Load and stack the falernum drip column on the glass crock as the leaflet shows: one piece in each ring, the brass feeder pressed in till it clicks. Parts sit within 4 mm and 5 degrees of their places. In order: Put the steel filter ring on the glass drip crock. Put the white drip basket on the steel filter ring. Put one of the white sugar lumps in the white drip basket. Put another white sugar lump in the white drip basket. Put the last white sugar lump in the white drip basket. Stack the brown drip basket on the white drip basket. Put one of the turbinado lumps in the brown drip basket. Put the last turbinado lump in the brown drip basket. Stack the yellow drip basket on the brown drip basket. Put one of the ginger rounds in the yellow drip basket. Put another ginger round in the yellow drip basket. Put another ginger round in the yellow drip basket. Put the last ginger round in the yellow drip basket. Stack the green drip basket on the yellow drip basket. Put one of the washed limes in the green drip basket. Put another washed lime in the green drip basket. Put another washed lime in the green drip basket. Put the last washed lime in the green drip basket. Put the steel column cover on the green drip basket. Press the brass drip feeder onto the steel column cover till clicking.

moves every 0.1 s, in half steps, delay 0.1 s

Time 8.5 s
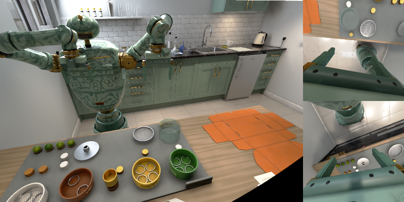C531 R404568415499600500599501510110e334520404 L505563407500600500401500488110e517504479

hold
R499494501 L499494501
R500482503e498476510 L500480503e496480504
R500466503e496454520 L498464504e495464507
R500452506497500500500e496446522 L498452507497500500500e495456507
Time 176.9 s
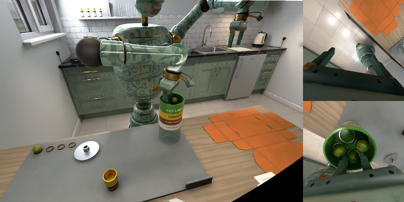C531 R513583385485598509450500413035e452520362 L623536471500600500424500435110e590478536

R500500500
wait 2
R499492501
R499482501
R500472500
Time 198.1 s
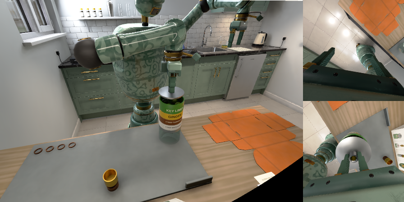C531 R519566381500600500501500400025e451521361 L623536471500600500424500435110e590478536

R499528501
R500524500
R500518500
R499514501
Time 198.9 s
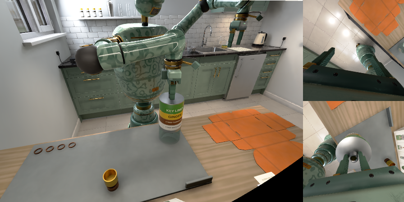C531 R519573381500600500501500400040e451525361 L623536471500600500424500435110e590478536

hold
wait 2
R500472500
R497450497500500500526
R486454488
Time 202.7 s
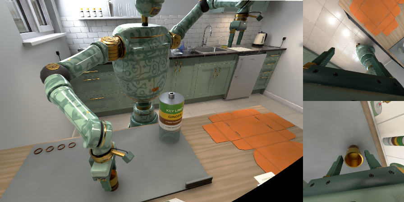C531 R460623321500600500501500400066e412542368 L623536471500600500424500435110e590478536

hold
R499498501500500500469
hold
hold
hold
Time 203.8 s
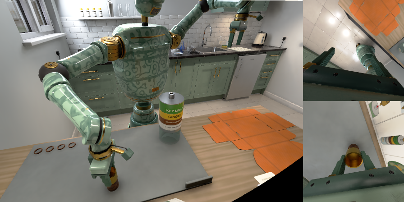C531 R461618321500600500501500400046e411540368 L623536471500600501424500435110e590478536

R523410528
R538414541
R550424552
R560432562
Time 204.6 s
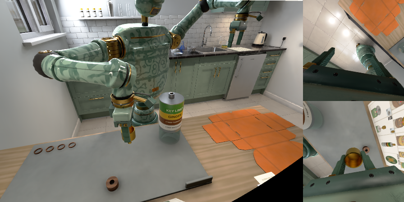C531 R479585340500600499501499400046e412530367 L623536471500600501424500435110e590478536

R565446568
R565446571
R564446569
R564446569
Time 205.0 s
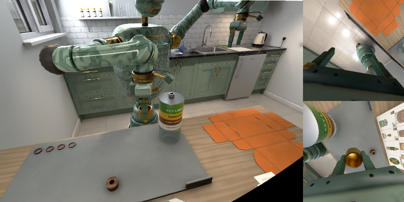C531 R494573355500600499501499400046e423525363 L623536471500600501424501435110e590478536

R564446569
R564446569
R562450568
R561456564
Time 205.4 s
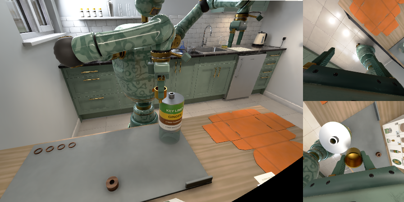C531 R508561370500600499501499400046e438519361 L623536471500600501424501435110e590478536

R546474550501498499500
R530492532
R514502515
hold
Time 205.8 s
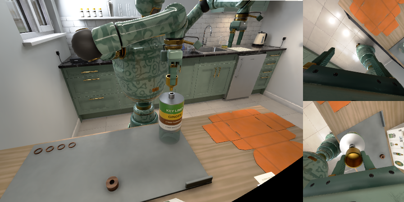C531 R519555381500600500502500400046e451515362 L623536471500600501424500435110e590478536

hold
R499498501
hold
hold
hold
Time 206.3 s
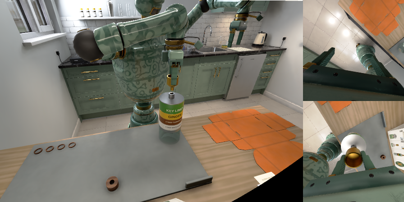C531 R520555381500600500502500400046e452515362 L623536471500600500424500435110e590478536

R497516500
R496532501
R497534500
R500528500
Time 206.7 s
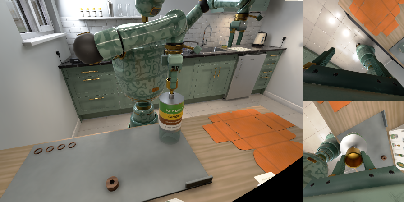C531 R519560381500600500502500400046e451518362 L623536471500600500424500435110e590478536

R499526501
R499520501
R499520501
R499526501
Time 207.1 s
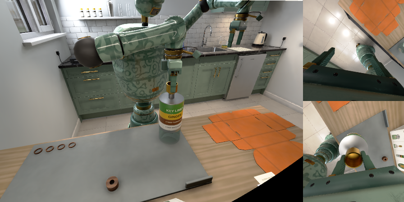C531 R519564381501600499502499400046e451520361 L623536471500600500424500435110e590478536

R497526500
R497526500501500501500
hold
hold
hold
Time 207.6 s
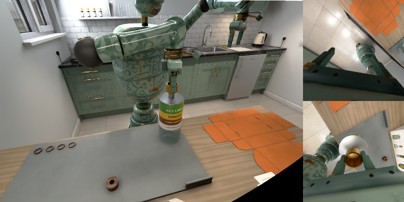C531 R520564381501600500501500400046e451521361 L623536471500600500424500435110e590478536

R497518500
R497508500
R497500500
R496492501
hold
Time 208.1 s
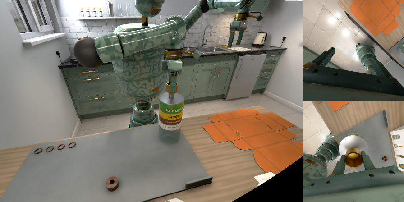C531 R519564381501600500501500400046e451521361 L623536471500600500424500435110e590478536

R499494501
hold
hold
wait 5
R501502501
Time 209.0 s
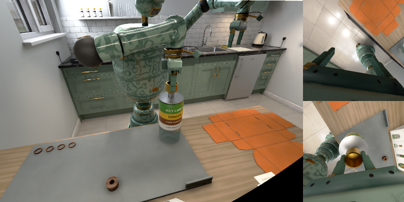C531 R519563381500600500501500400046e451520361 L623536471500600500424500435110e590478536

R503506500
R503504500
R500500500500500500524
R500500500
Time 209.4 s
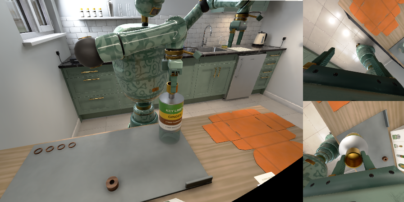C531 R520564381500600500501500400046e451520361 L623536471500600500424500435110e590478536

hold
hold
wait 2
R499472501
R497448503
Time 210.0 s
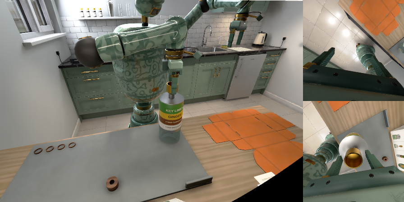C531 R520564381500600500501500400070e452520361 L623536471500600500424500435110e590478536

R490448509
R477460519
R453476532
R434488547
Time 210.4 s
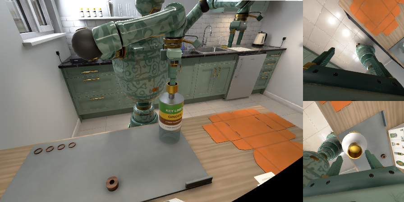C531 R517554383500600500501500400070e450514362 L623536471500600500424500435110e590478536

R427494553
R427494553
R440496544
R456498532
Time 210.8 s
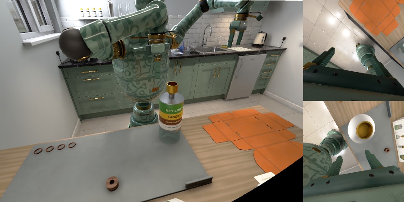C531 R503551394501600500501500400070e441515362 L623536471500600500424500435110e590478536

R477500516
hold
hold
hold
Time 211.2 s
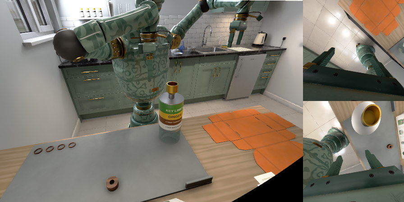C531 R497551398500600500501500400070e437515362 L623536471500600500424500435110e590478536

hold
hold
hold
hold
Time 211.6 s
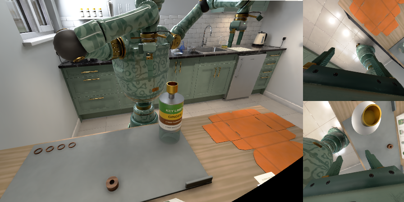C531 R497551398500600500501500400070e437515362 L623536471500600500424500435110e590478536

hold
hold
hold
hold
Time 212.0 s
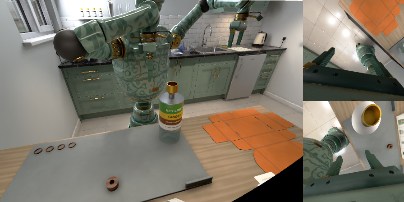C531 R497551398500600500501500400070e437515362 L623536471500600500424500435110e590478536

done
